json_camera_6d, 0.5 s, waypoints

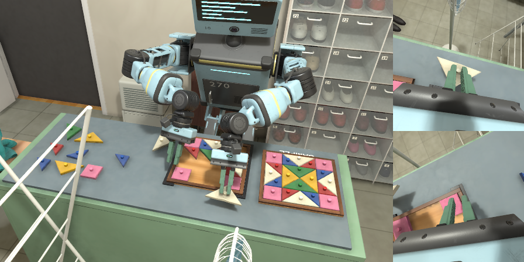R -81 99 1153, -22 96 16, -90 -26 34, 16. L 90 183 1043, -13 99 -1, -98 -13 15, 11. Base. Camera 858, 1 -80 -60
{"right": {"position": [-0.081, 0.099, 1.153], "rotation": [-0.367, 0.073, -0.927, -0.905, -0.260, 0.338], "gripper": 0.016}, "left": {"position": [0.090, 0.183, 1.043], "rotation": [-0.144, -0.034, -0.989, -0.981, -0.129, 0.147], "gripper": 0.011}, "base": [0.000, 0.000, 0.000]}

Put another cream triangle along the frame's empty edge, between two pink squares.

{"right": {"position": [-0.257, 0.067, 1.187], "rotation": [-0.346, 0.081, -0.935, -0.915, -0.251, 0.316], "gripper": 0.016}, "left": {"position": [0.062, 0.149, 1.079], "rotation": [-0.153, -0.023, -0.988, -0.979, -0.131, 0.155], "gripper": 0.009}, "base": [0.000, 0.000, 0.000]}
